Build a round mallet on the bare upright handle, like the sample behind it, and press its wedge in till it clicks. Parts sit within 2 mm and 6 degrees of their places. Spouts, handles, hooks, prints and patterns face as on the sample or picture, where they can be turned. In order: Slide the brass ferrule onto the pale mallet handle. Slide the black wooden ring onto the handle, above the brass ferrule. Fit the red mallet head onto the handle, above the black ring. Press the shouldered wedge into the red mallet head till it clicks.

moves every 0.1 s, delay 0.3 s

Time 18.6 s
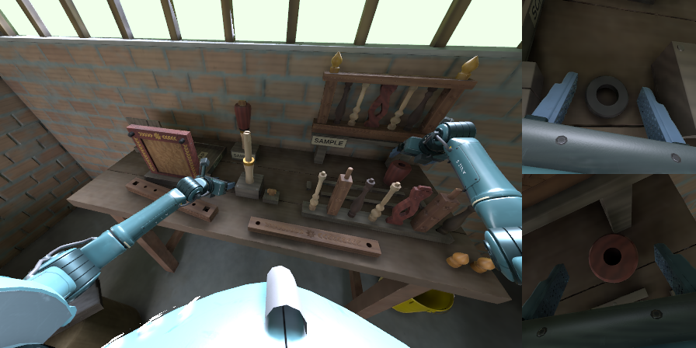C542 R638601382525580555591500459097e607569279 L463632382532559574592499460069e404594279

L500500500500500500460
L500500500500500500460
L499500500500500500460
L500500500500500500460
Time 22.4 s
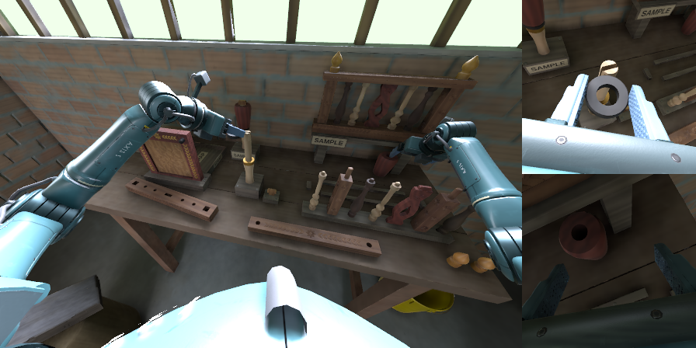C542 R638601382525580555591500459097e607569279 L483564368556559558573499431047e400569297

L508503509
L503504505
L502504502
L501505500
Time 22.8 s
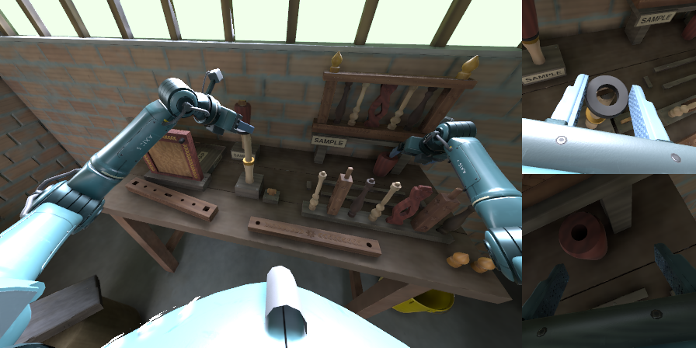C542 R638601382525580555591500459097e607569279 L489564374556560558573499431047e406568302

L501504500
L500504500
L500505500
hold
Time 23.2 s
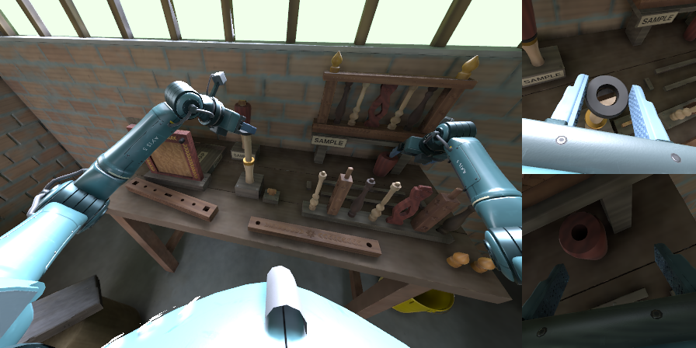C542 R638601382525580555591500459097e607569279 L490566376556559558573499431047e408569302

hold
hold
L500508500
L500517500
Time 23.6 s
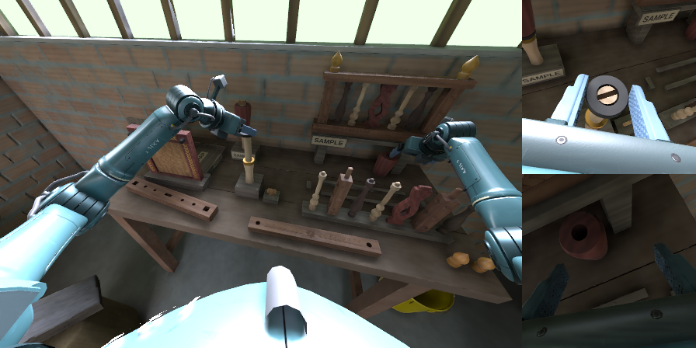C542 R638601382525580555591500459097e607569279 L490568376556559558573499431047e408570301

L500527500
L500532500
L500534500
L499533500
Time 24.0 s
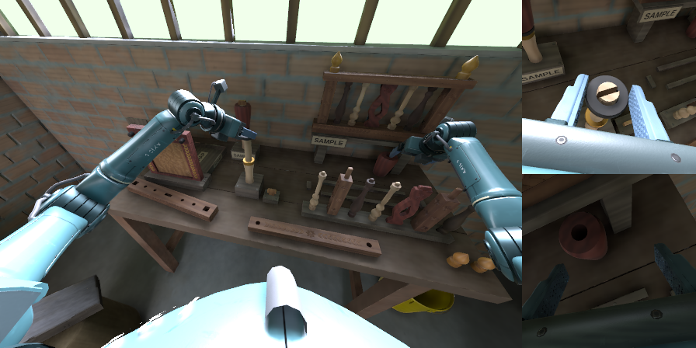C542 R638601382525580555591500459097e607569279 L490572376556559558573499431047e407573300

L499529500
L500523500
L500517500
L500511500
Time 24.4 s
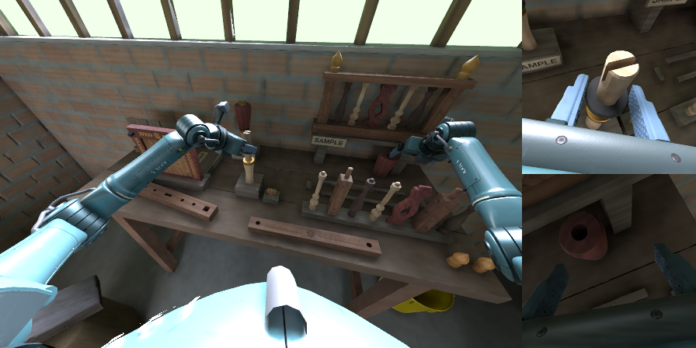C542 R638601382525580555591500459097e607569279 L490585375556559558573499431047e406577296

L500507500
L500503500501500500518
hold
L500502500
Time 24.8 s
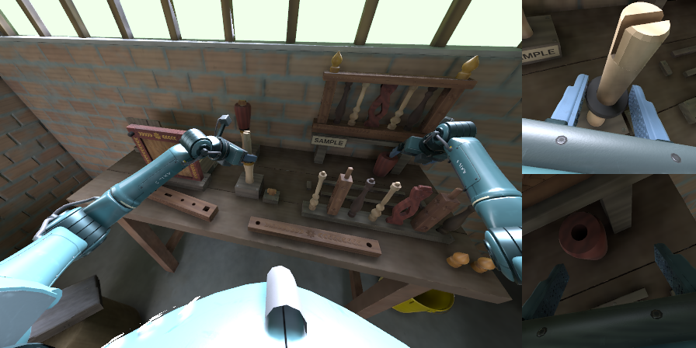C542 R638601382525580555591500459097e607569279 L490593375556559558573499431047e406581294

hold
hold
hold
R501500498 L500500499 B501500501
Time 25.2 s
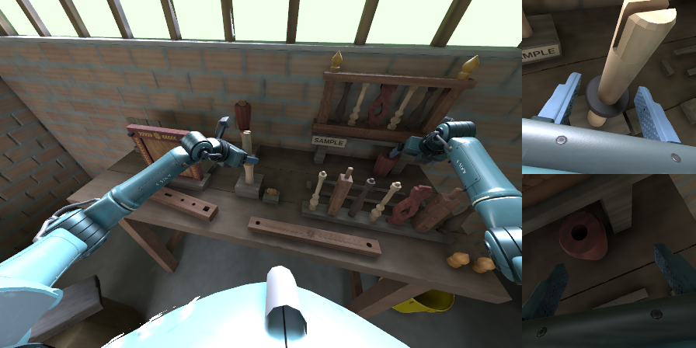C542 R638601382525580555591500459097e607569279 L490594375556559559573500431065e406581294

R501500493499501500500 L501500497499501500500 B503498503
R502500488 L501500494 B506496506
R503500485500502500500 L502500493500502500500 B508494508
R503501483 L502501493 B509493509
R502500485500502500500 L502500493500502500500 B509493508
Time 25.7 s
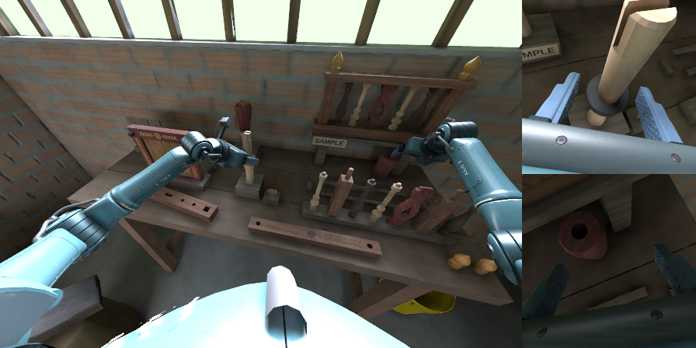C542 R638601380525580554591500458097e608570278 L490594375556559558572499431065e406581294

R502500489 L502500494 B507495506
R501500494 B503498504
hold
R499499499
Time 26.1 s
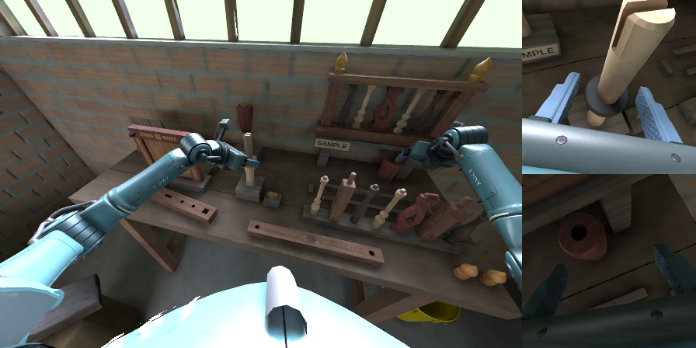C542 R639601373527580554590500455097e612573271 L491594371558559556570499429065e404581292

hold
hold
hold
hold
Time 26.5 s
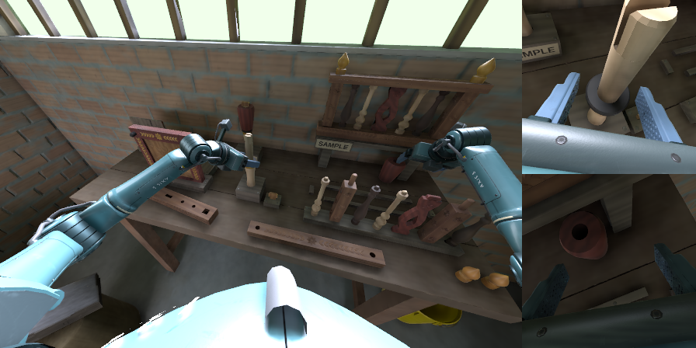C542 R639601372527580554590500455097e613573270 L491594371558559556570499429065e405581292

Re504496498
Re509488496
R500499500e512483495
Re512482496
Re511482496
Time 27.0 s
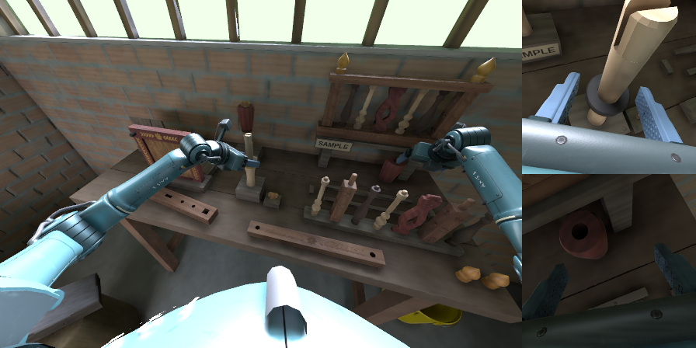C542 R639601372527580554590500455097e615571269 L491594371558559556570499429065e405581292

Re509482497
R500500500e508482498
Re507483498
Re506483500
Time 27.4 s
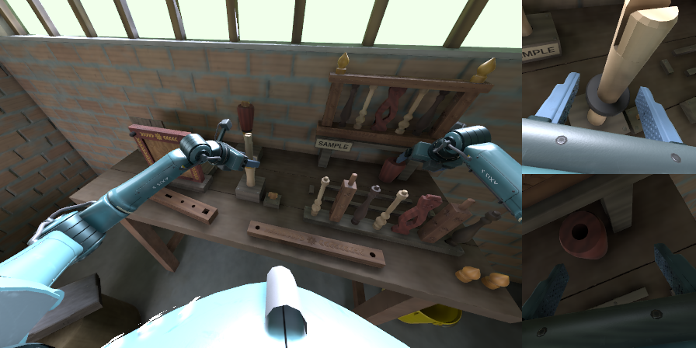C542 R639601372527580554589500455097e618565268 L491594371558559556570499429065e405581292

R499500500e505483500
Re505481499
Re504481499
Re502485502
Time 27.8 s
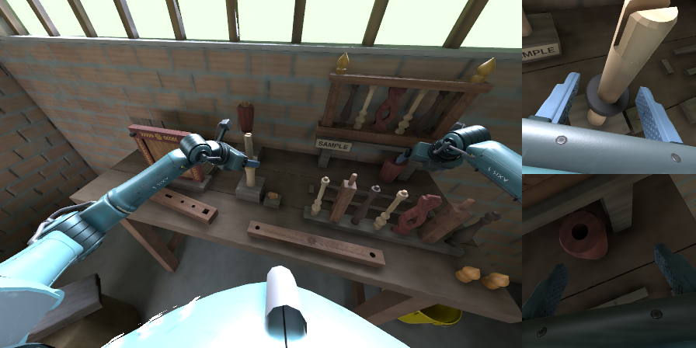C542 R639601372527580554589500455097e621558267 L491594371558559556570499429065e405581292

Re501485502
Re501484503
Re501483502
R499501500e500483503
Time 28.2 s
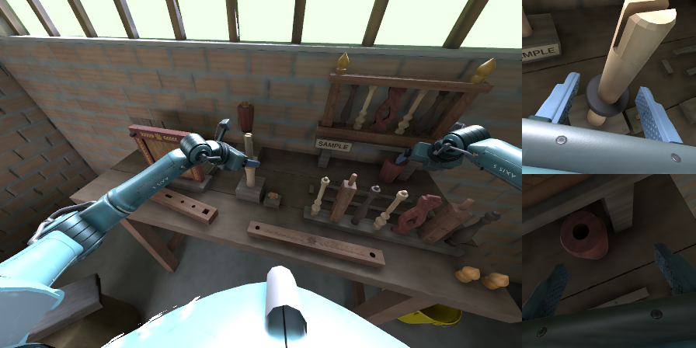C542 R639602372527580554589500455097e623549268 L491594371558559556570499429065e405581292

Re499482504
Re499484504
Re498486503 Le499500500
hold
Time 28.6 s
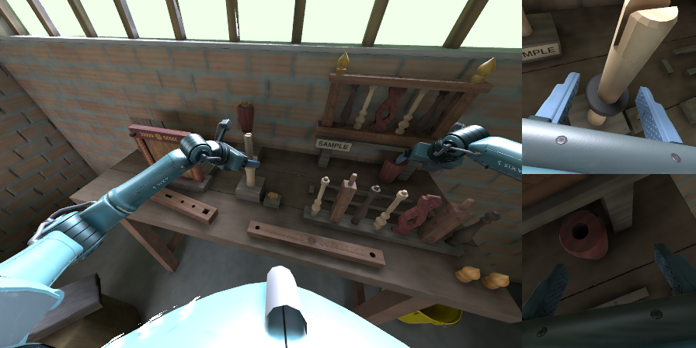C542 R639601372527580554589500455097e623543268 L491594371558559556570499429065e405581292

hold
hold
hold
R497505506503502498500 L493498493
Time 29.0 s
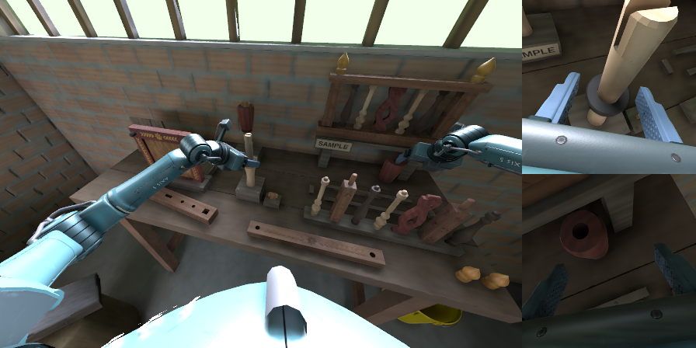C542 R639601372527580554589500455097e622538270 L491594371558559556570499429065e404581292

R493511513506504497490 L484495485
R488516518508506495500 L471493479
R488518521509507494500 L461493477
R492520523508506495500 L456496481
R499518524506505496500 L458498487
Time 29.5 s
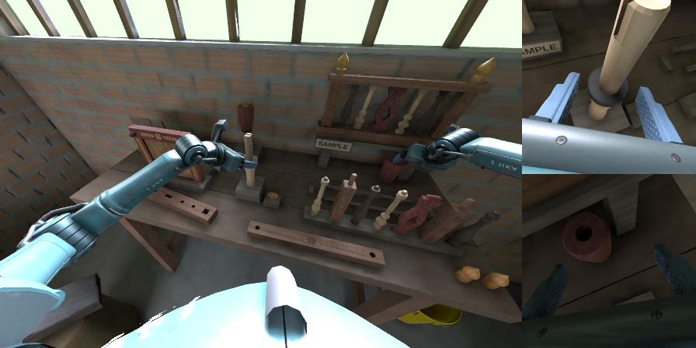C542 R637604376532576557588500452090e620540274 L486592367558559556570499429065e397580288

R506516522504503498500 L468499493
R510513519 L479500496
R510509514 L490501498
R507505510
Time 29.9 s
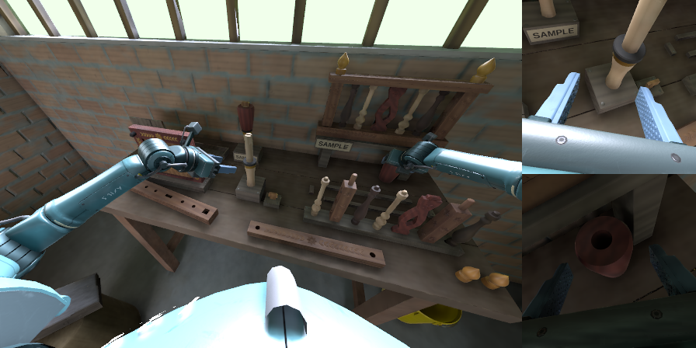C542 R635612386542567561583499445087e611547283 L469591360558559556570499429065e384573276

R504502505 L500500500
hold
R500500500
R500500500500500500460
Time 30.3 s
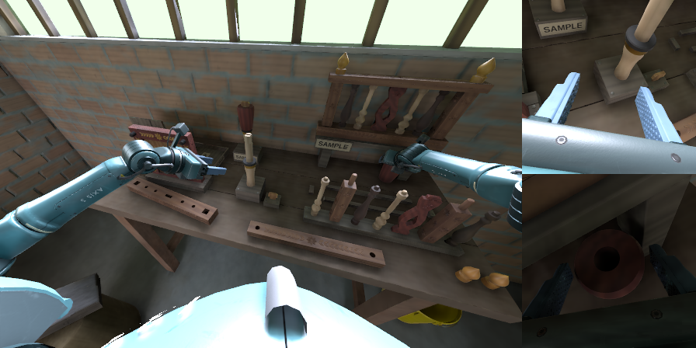C542 R638616391542567562583500444087e605551288 L465591359558559556570499429065e382572275

R500500500500500500460
R500500500500500500460
R500500500500500500460
R500500500500500499490
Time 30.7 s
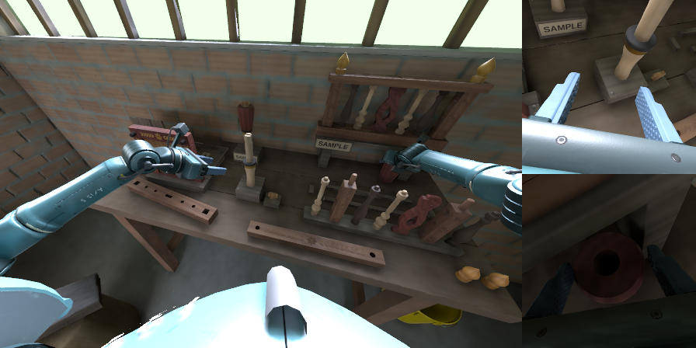C542 R638616391542567562583500444074e605551288 L465591359558559556570499429065e382572275

R500500500500500499490
R500500500500500500490
hold
hold
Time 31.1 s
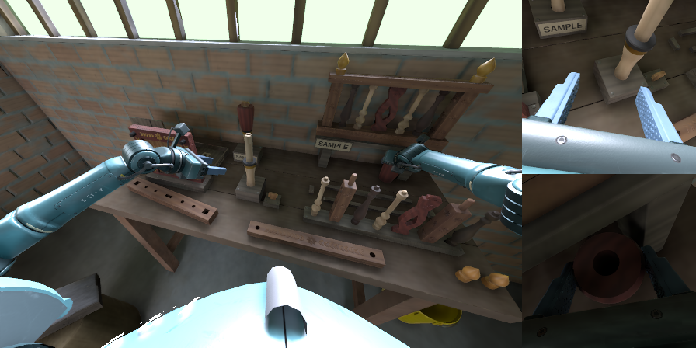C542 R638616391542566562583499444071e605551288 L465591359558559556570499429065e382572275

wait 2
R498494492
R496488483
R492482475500499500500e528476476
R486479472500498500500
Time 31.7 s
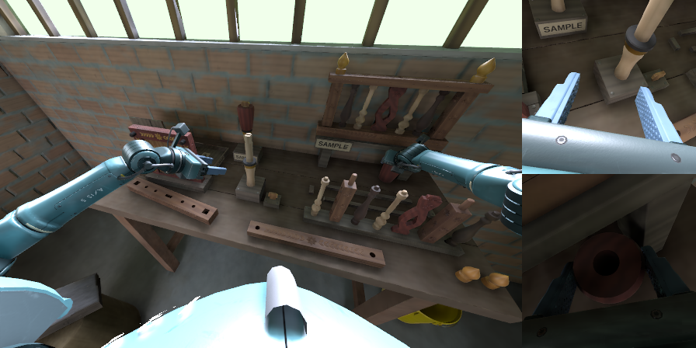C542 R638616391542566562583500444071e605551288 L465591359558559556570499429065e382572275

R478473480500495500500
R471467491500491500500
R465461499500488500500
R461459501500487500500
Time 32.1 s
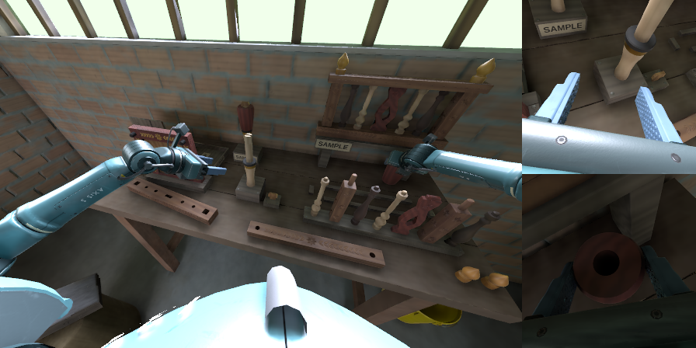C542 R634609380541566563584499446071e618541276 L465591359558559556570499429065e382572275

R458459500500487500500
R457460499500486500500e502481494
R455463498500485501500e501482495
R453466496500484501500e500485497
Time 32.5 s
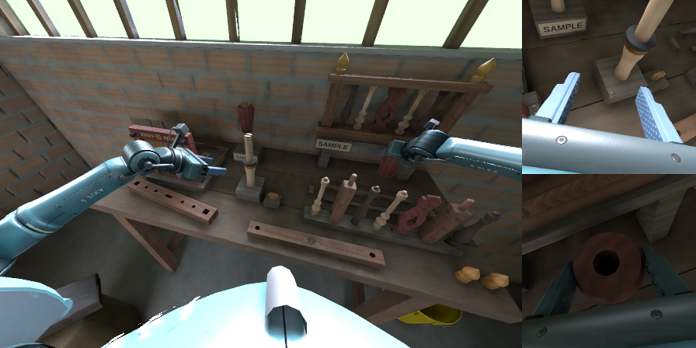C542 R619593379529567568592499461071e621534271 L465591359558559556570499429065e382572275

R450470494500483500500e499488499
R448473493500483500500e498489500 L500500500
R447476492500482500500e497490501
R447478490500482500500e496491503
